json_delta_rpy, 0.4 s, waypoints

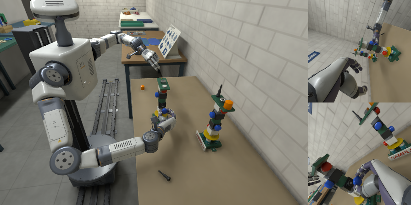R 576 -101 131, -25 96 -8, 97 25 -1, 22, tips 14 26 124, 24 62 125, 6 64 125, -10 43 56, -22 42 51. L 493 205 243, 66 -10 -74, -29 88 -38, 47, tips 15 -15 124, 24 -78 125, 6 -78 125, -10 -40 66, -22 -39 59. Base. Camera 576 -763 669, -8 81 -59, 99 11 3

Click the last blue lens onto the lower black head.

{"right": {"position": {"x": -9.0, "y": 23.1, "z": 2.6}, "rotation": {"roll": 3.7, "pitch": 0.6, "yaw": 0.5}, "grip": 0.07, "thumb": {"thumb_x": 2.9, "thumb_y": 21.0, "thumb_z": -6.6}, "index": {"index_x": -2.7, "index_y": -10.2, "index_z": -2.9}, "middle": {"middle_x": 0.3, "middle_y": -9.3, "middle_z": -3.6}, "ring": {"ring_x": -0.3, "ring_y": -0.4, "ring_z": -0.5}, "little": {"little_x": 0.7, "little_y": -0.8, "little_z": 0.8}}, "left": {"position": {"x": -23.0, "y": 64.9, "z": -35.9}, "rotation": {"roll": 4.0, "pitch": 13.0, "yaw": -7.5}, "thumb": {"thumb_x": 0.0, "thumb_y": -0.1, "thumb_z": 0.0}, "index": {"index_x": 0.0, "index_y": -0.1, "index_z": 0.0}, "middle": {"middle_x": -0.1, "middle_y": -0.9, "middle_z": -0.1}, "ring": {"ring_x": 0.0, "ring_y": 0.0, "ring_z": 0.1}, "little": {"little_x": 0.2, "little_y": 0.0, "little_z": -0.6}}}
